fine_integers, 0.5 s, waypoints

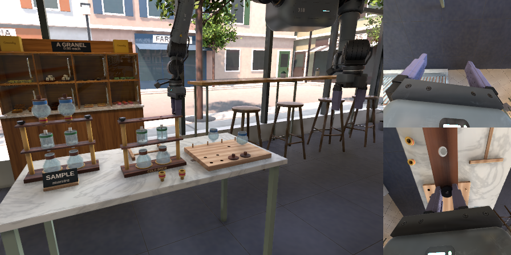R 47 -670 984, 0 0 -100, -95 -31 0, 26. L 389 -50 1032, 0 0 -100, 0 100 0, 94. Base. Camera 1110 -818 1181, -95 20 -25, 21 98 -2
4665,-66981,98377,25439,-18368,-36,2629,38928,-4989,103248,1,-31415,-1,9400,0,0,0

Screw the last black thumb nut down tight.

4674,-67003,98414,14585,-27758,4,1624,38903,-4955,103180,2,-31415,0,9400,13,0,4
